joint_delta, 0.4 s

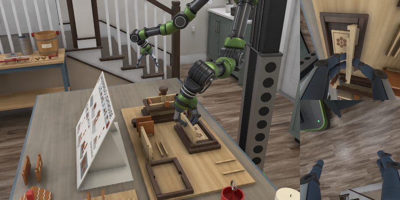R joints 18 38 39 -13 -115 -19, 569 -399 -15, 0 0 -100, 100 0 0, 126, tips 0 -75 146, 12 74 147, -12 74 147. L joints 57 25 80 28 -89 142, 413 629 93, -13 -22 -97, 97 18 -17, 8, tips 0 12 144, 12 -12 146, -12 -12 147. Torso joints 813. Base. Camera 565 1639 699, 0 -90 -44, -100 2 -4

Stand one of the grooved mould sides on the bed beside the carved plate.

R500498505500498499500 L495509528494472519514t500509501i500493500m500492500 B500500500
